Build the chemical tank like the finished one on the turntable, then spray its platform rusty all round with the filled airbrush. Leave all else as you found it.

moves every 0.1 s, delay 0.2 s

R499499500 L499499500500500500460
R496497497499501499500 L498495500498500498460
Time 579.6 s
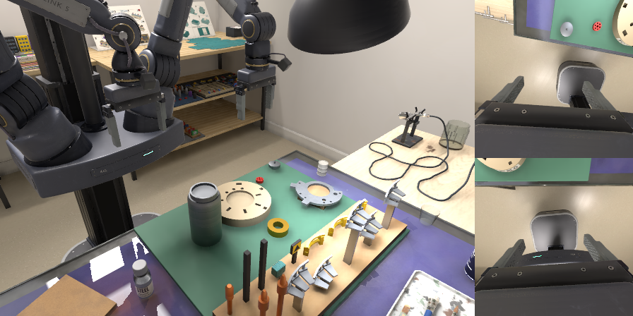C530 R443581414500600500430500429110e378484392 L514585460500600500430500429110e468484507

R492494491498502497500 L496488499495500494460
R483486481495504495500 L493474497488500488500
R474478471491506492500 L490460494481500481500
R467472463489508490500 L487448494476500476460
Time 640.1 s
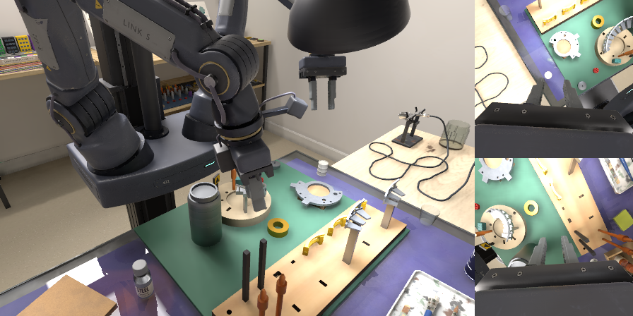C530 R510580346522597506525500403027e432492372 L556574438504590458400500491035e504485512

R511490441501505493500
R509493447501504494500
R507499460500503495500
R504506478
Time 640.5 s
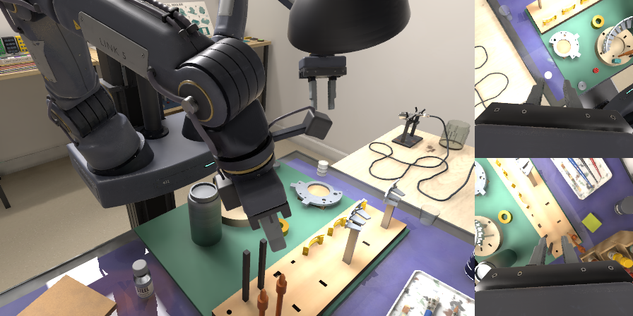C530 R515577322531595507520501402027e435500362 L556574438504591458400500491035e504485512

R501508493
hold
R499501501
hold
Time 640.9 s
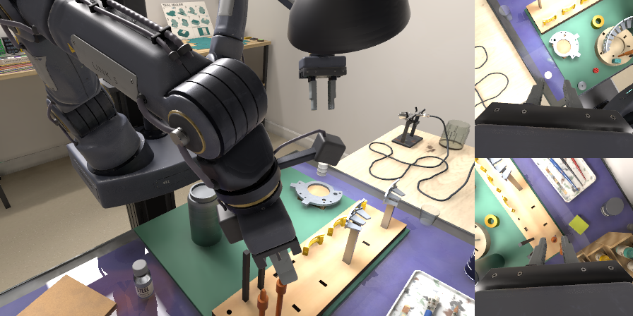C530 R516579316533594506518500402027e436503359 L556574438504591458400500491035e504485512

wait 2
R500504501
R500511501
R500519501
R499523500
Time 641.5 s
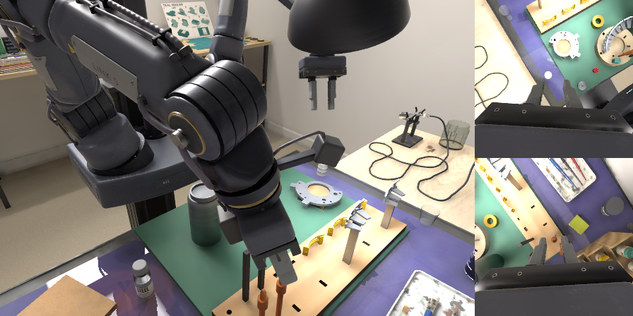C530 R516581316533594506518500402027e437504359 L556574438504591458400500491035e504485512

R499520500
R498514500
R499507501
R499502501500500499500
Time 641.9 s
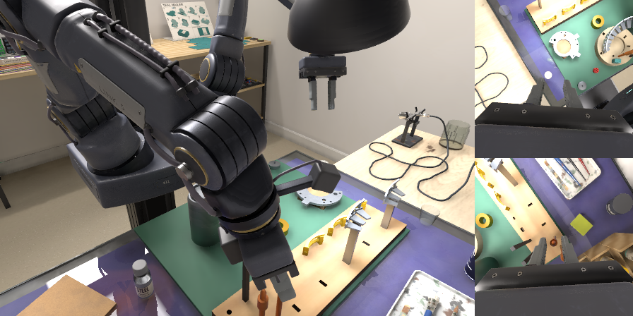C530 R516589316533594506518500402027e438506357 L556574438504591458400500491035e504485512

hold
R499498500500500500485
hold
hold
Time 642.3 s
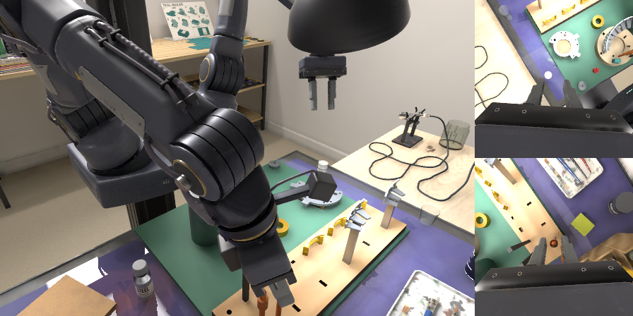C530 R516590316534594506518500402027e438506356 L556574438504591458400500491035e504485512

hold
hold
hold
R499499501500500500497
